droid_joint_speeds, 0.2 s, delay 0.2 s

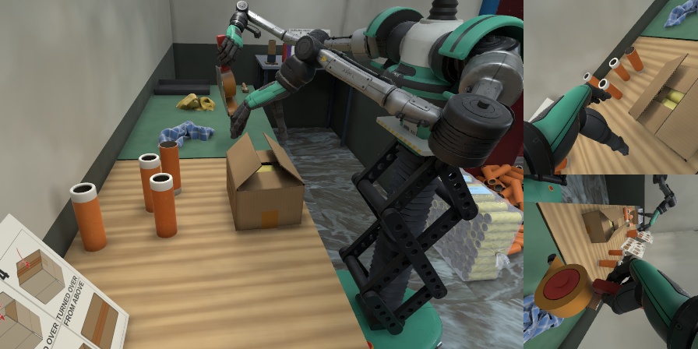R joints 67 50 -10 44 80 -107 -131, 548 -511 346, 61 7 -79, -23 97 -9, 16, tips 18 34 123, 23 65 126, 5 64 125, -12 57 120, -28 60 109. L joints 70 51 -62 114 58 -75 39, 500 123 293, 0 0 -100, -94 33 0, 96, tips 15 12 123, 21 -101 126, 4 -106 126, -13 -106 122, -28 -104 103. Torso joints 349. Base. Camera 631 902 599, -15 -87 -47, -99 16 4

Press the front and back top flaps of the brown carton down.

[-0.03, 0.01, 0.01, 0.04, 0.01, 0.00, 0.02, 1.00, 0.000, 0.000, 0.000, 0.000, 0.000, 0.000, 0.000, 0.000, 0.000, 0.000, 0.000, 0.000, 0.000, 0.000, 0.000, 0.00, 0.01, 0.00, 0.01, 0.00, 0.00, 0.00, 0.00, 0.000, 0.000, 0.000, 0.000, 0.000, 0.000, 0.000, 0.000, 0.000, 0.000, 0.000, 0.000, 0.000, 0.000, 0.000, 0.000, 0.003, 0.199, -0.11]
